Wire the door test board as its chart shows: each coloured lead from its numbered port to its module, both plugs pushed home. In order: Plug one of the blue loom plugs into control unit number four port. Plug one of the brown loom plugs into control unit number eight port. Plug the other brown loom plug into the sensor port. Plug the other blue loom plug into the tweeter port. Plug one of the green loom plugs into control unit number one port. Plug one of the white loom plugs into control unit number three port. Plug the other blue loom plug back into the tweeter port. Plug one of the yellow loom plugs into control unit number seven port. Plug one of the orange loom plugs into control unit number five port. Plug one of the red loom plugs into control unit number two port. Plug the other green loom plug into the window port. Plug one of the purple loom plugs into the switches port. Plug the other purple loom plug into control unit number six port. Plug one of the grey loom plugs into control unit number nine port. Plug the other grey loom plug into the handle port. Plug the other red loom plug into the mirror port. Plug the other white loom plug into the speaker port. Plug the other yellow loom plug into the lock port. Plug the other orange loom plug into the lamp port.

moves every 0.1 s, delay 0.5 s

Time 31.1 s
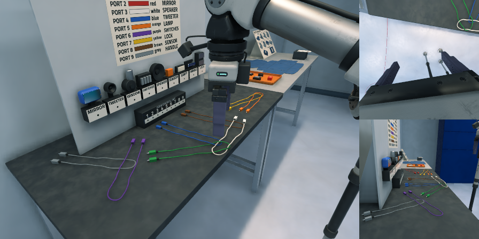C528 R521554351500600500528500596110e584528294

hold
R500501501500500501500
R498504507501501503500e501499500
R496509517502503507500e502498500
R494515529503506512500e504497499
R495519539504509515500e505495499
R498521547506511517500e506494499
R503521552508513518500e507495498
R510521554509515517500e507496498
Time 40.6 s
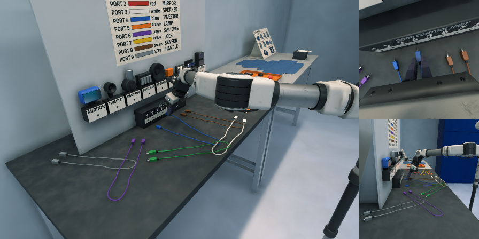C528 R484612482464589529562500578012e533547379

R498509501e500503503
R499510501e500502502
R500507501e500501502
hold
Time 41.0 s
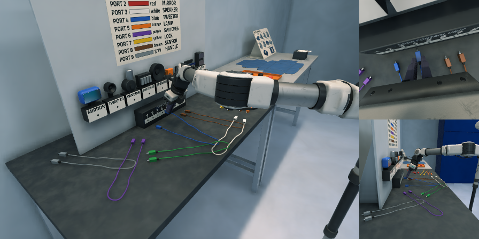C528 R483610483464589529562500578012e534547381

hold
R499499500
R498500501
R497500502
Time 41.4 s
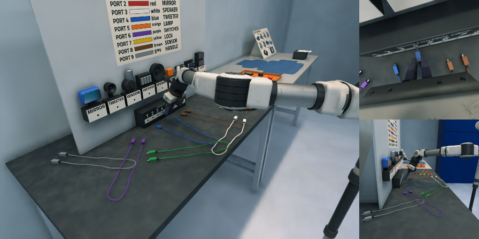C528 R481613484464589529562500578012e534548383

R496500504
R495500504
R494500504
hold
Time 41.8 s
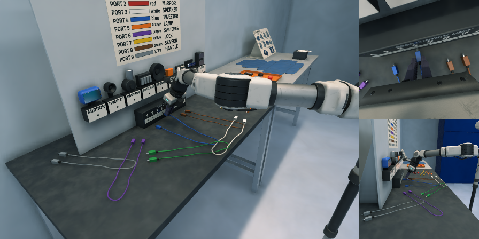C528 R481614484464589529562500578012e534549383

hold
hold
R497502501
R500502499
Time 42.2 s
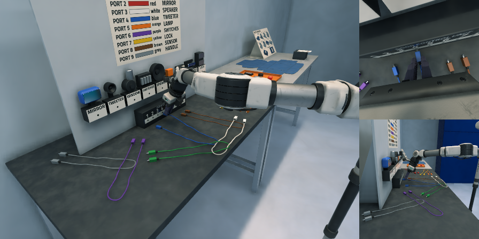C528 R481613485465589528562500578012e534549384

R502502498
R504502496
R504500493
R504499492
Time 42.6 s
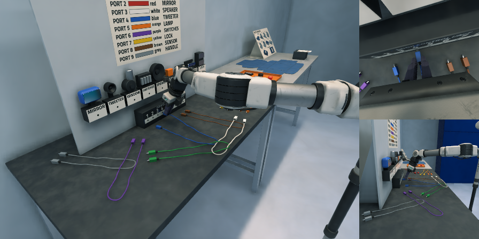C528 R481613485465589528562500578012e534549385

R503500493
R502500496
R501500498
hold
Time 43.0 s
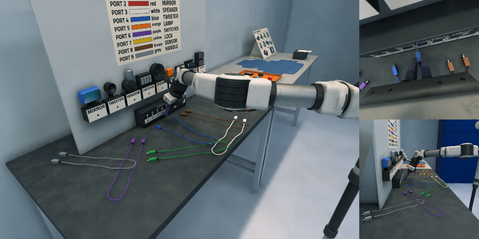C528 R481614485464589529562500578012e534549383

hold
hold
hold
R500499503503500504500
